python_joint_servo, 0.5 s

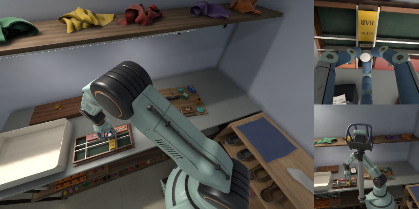R joints -42 47 90 1 43 -23, 394 381 93, -8 1 -100, 44 90 -2, 19, tips 0 -20 147, 16 9 147, -13 8 146. Torso joints 321. Base. Head -19 53. Camera 39 186 765, 57 -19 -80, -32 -95 0
arm.servo_j([-0.733, 0.817, 1.567, 0.023, 0.752, -0.395])
arm.gripper.move(0.019)
arm.move_thumb(0.000, -0.020, 0.147)
arm.move_index(0.016, 0.009, 0.147)
arm.move_middle(-0.013, 0.008, 0.146)
torso.move(0.321)
base.move(0.000, 0.000, 0.000)
head.move(-0.323, 0.921)

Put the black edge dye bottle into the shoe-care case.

arm.servo_j([-0.732, 0.833, 1.565, 0.023, 0.739, -0.398])
arm.gripper.move(0.004)
arm.move_thumb(0.000, -0.007, 0.141)
arm.move_index(-0.001, 0.000, 0.137)
arm.move_middle(-0.001, 0.000, 0.139)
